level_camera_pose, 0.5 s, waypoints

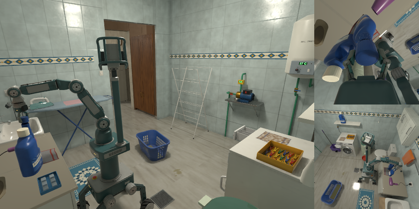R -922 411 1083, 0 100 8, 9 -8 99, 50. Base. Camera 1553, -1 29 96, 100 2 0
R270603521500600508509492599050 B500500500

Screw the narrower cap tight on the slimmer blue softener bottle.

R270610521500600508509492599040
